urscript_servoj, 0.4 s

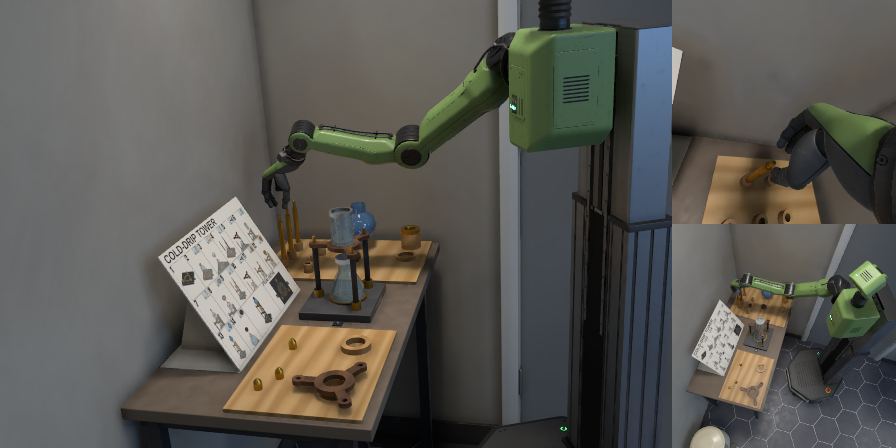R joints 39 28 63 -75 37, 634 -472 192, 0 0 -100, 65 -76 0, 30, tips 15 25 124, 23 69 125, 7 69 125, -10 40 66. Torso joints 743. Base. Camera 719 1469 780, -12 -94 -32, -99 15 -8
servoj([0.6860, 0.4878, 1.0957, -1.3032, 0.6452])
rq_move(177)
set_thumb([0.015, 0.025, 0.124])
set_index([0.023, 0.069, 0.125])
set_middle([0.007, 0.069, 0.125])
set_ring([-0.010, 0.040, 0.066])
set_torso([0.743])
set_base([0.000, 0.000, 0.0000])

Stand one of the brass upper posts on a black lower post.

servoj([0.6623, 0.4696, 0.9981, -1.1748, 0.6356])
set_thumb([0.015, 0.024, 0.124])
set_middle([0.007, 0.070, 0.125])
set_ring([-0.010, 0.040, 0.067])
set_base([0.000, 0.000, 0.0004])
